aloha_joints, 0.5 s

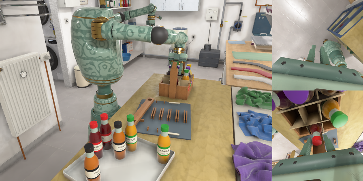R joints 91 25 -101 82 -136 123 -48, 479 -197 1021, -17 -34 -93, 89 -45 0, 40. L joints 89 78 -72 94 137 -130 64, 414 494 1160, 0 0 -100, 3 -100 0, 16. Torso joints 420. Base. Camera 166 -1339 1440, 5 91 -42, 100 -6 -2
[1.554, 1.361, -1.257, 1.636, 2.388, -2.267, 1.118, 0.15, 1.580, 0.437, -1.763, 1.432, -2.379, 2.150, -0.842, 0.37, 0.420, 0.000, 0.000, 0.000]

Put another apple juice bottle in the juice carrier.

[1.555, 1.360, -1.258, 1.637, 2.389, -2.268, 1.121, 0.15, 1.747, 0.567, -1.789, 1.597, -2.324, 2.248, -0.895, 0.37, 0.420, 0.000, 0.000, 0.000]
